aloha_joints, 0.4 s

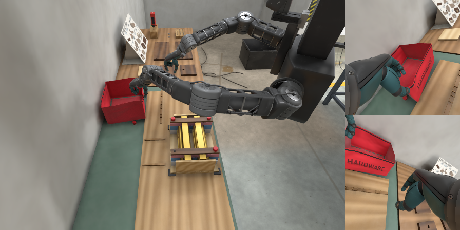R joints 103 14 -108 73 74 -58 62, 679 -5 969, 0 0 -100, 100 10 0, 21, tips 15 22 124, 15 72 125, 6 44 74, -10 40 66. L joints 109 42 -120 76 87 -42 42, 719 274 966, 4 -9 -100, -100 -1 -4, 40, tips 15 -19 125, 24 -73 125, 6 -74 125, -10 -40 66. Torso joints 282. Base. Camera 117 981 1698, 35 -62 -70, -88 -48 -1
[1.897, 0.731, -2.095, 1.327, 1.518, -0.731, 0.729, 0.41, 0.015, -0.019, 0.125, 0.024, -0.073, 0.125, 0.006, -0.074, 0.125, -0.010, -0.040, 0.066, 1.800, 0.245, -1.892, 1.276, 1.294, -1.021, 1.082, 0.22, 0.015, 0.022, 0.124, 0.015, 0.072, 0.125, 0.006, 0.044, 0.074, -0.010, 0.040, 0.066, 0.282, 0.000, 0.000, 0.000]

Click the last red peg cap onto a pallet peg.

[1.939, 0.720, -2.169, 1.339, 1.392, -0.797, 1.123, 0.33, 0.015, -0.024, 0.124, 0.024, -0.069, 0.125, 0.006, -0.070, 0.125, -0.010, -0.040, 0.065, 1.800, 0.245, -1.892, 1.276, 1.293, -1.020, 1.083, 0.22, 0.015, 0.022, 0.124, 0.015, 0.072, 0.125, 0.006, 0.044, 0.074, -0.010, 0.040, 0.066, 0.282, 0.000, 0.000, 0.000]
